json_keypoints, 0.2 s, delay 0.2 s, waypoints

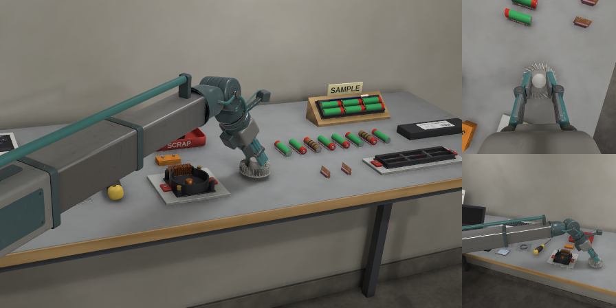R 856 533 850, 55 22 -80, 37 -93 0, 26. Camera 193 -714 1501, 39 82 -42, 91 -40 7
{"arm": {"points": [789.6, 506.6, 946.8, 847.4, 554.4, 850.4, 864.5, 511.7, 850.4]}}

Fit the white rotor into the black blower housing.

{"arm": {"points": [672.3, 490.3, 993.4, 734.6, 527.2, 897.2, 742.6, 507.7, 897.2]}}
